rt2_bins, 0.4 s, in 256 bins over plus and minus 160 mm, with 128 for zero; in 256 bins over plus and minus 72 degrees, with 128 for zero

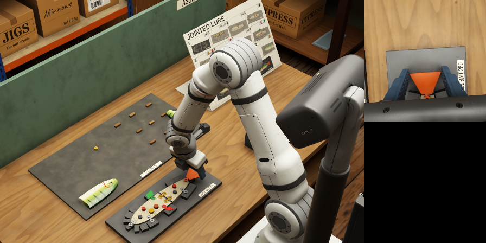R 452 -70 45, 0 -33 -94, -100 -2 1, 53. Base. Camera -351 843 1312, 52 -55 -66, -73 -69 0

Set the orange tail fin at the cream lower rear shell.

0 128 128 124 128 128 128 137 128 128 128
